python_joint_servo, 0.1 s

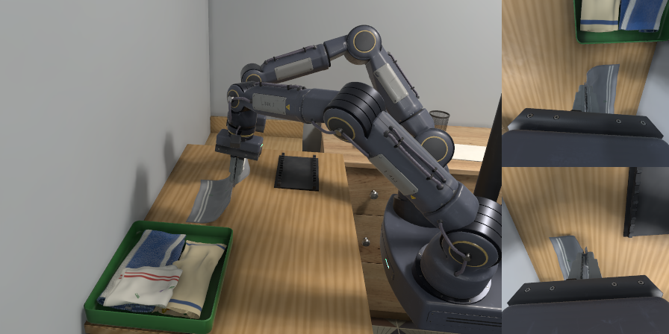R joints 4 37 8 72 -27 66 -79, 587 -253 128, 11 0 -99, -99 1 -11, 9. L joints -24 56 14 56 -32 76 -55, 578 -45 142, 11 -1 -99, 99 -10 11, 2. Torso joints 486. Base. Camera 418 987 706, 10 -88 -46, -99 -13 2
right.servo_j([0.070, 0.654, 0.133, 1.264, -0.471, 1.156, -1.372])
right.gripper.move(0.009)
left.servo_j([-0.418, 0.980, 0.244, 0.984, -0.567, 1.331, -0.953])
left.gripper.move(0.002)
torso.move(0.486)
base.move(0.000, 0.000, 0.000)

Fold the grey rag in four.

right.servo_j([0.041, 0.567, 0.140, 1.329, -0.468, 1.174, -1.343])
right.gripper.move(0.006)
left.servo_j([-0.427, 0.894, 0.241, 1.048, -0.558, 1.344, -0.910])
left.gripper.move(0.000)
